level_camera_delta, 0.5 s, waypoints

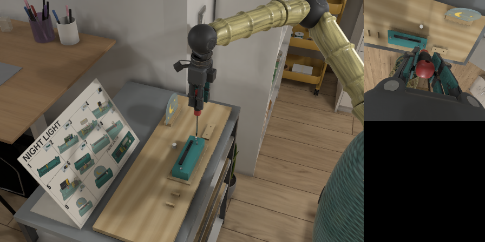R 58 773 992, -1 100 3, 42 -2 91, 31. Camera 1026, 0 66 75, 100 0 0

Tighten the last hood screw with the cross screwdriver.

R499514500500478500469
